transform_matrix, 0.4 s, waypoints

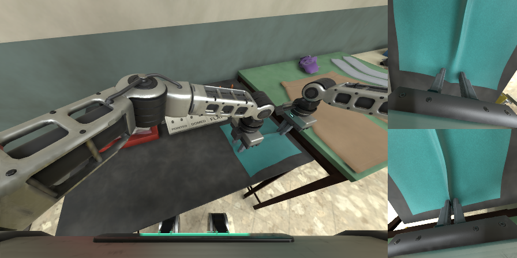R 450 -379 14, 1 0 -100, 95 32 0, 8. L 379 -175 14, 0 0 -100, -95 -33 0, 33. Base. Head 0 52. Camera 114 0 459, 61 0 -79, 0 -100 0
right matrix: -0.325 0.946 0.006 0.450 0.946 0.325 -0.003 -0.379 -0.004 0.005 -1.000 0.014; gripper: 0.008
left matrix: 0.326 -0.945 0.003 0.379 -0.945 -0.326 0.000 -0.175 0.001 -0.003 -1.000 0.014; gripper: 0.033
base: 0.000 0.000 0.000
head: -0.001 0.909

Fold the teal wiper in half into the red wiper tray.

right matrix: -0.326 0.945 0.006 0.449 0.945 0.326 0.001 -0.379 -0.001 0.006 -1.000 0.012; gripper: 0.003
left matrix: 0.328 -0.945 0.004 0.380 -0.945 -0.328 0.004 -0.174 -0.002 -0.005 -1.000 0.012; gripper: 0.032
head: -0.018 0.891
